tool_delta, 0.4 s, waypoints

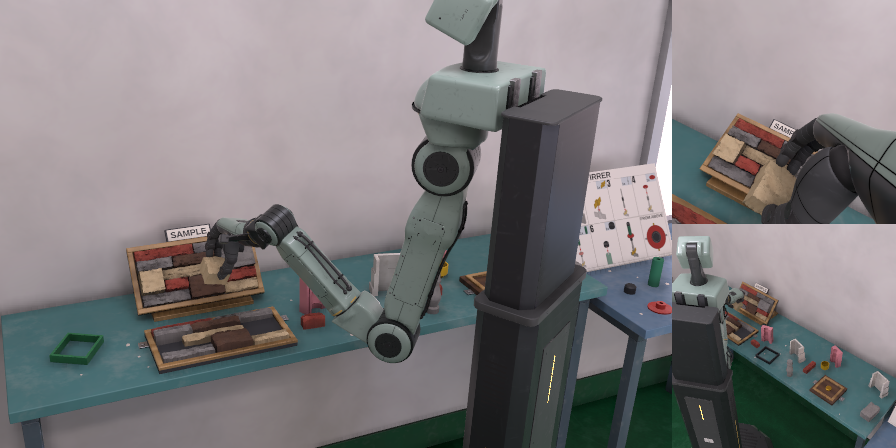R -261 816 1672, -37 90 21, -37 -35 86, 51, tips 20 20 148, 30 90 150, 9 90 149, -14 52 67. Base. Camera 1802, 1 39 92, 100 -2 0

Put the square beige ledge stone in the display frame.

R577448527512490501485t502524495i499488498m500489497r500500500
